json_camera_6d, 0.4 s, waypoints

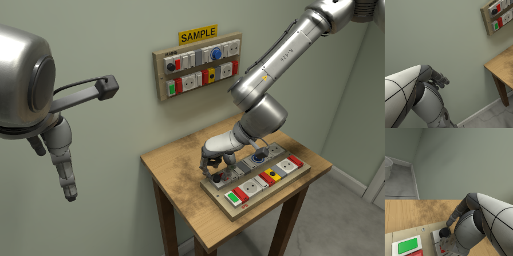R 67 133 728, 3 80 60, -98 -10 17, 15, tips 15 28 134, 16 73 136, 7 47 80, -11 44 72. L -202 59 413, 3 80 60, 56 49 -67, 104, tips 9 10 133, 25 -112 135, 6 -113 135, -11 -113 131. Base. Camera 605, -2 -80 -60
{"right": {"position": [0.067, 0.133, 0.728], "rotation": [-0.196, 0.591, -0.783, -0.980, -0.097, 0.172], "gripper": 0.015, "thumb": [0.015, 0.028, 0.134], "index": [0.016, 0.073, 0.136], "middle": [0.007, 0.047, 0.080], "ring": [-0.011, 0.044, 0.072]}, "left": {"position": [-0.202, 0.059, 0.413], "rotation": [0.829, -0.352, 0.434, 0.558, 0.485, -0.673], "gripper": 0.104, "thumb": [0.009, 0.010, 0.133], "index": [0.025, -0.112, 0.135], "middle": [0.006, -0.113, 0.135], "ring": [-0.011, -0.113, 0.131]}, "base": [0.000, 0.000, 0.000]}

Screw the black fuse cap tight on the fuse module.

{"right": {"position": [0.067, 0.134, 0.729], "rotation": [-0.198, 0.589, -0.783, -0.980, -0.098, 0.174], "gripper": 0.008, "thumb": [0.015, 0.031, 0.134], "index": [0.017, 0.063, 0.136], "middle": [0.007, 0.047, 0.081], "ring": [-0.011, 0.043, 0.071]}, "left": {"position": [-0.202, 0.059, 0.413], "rotation": [0.830, -0.352, 0.434, 0.558, 0.485, -0.674], "gripper": 0.104, "thumb": [0.009, 0.010, 0.133], "index": [0.025, -0.112, 0.135], "middle": [0.006, -0.113, 0.135], "ring": [-0.011, -0.113, 0.131]}, "base": [0.000, 0.000, 0.000]}
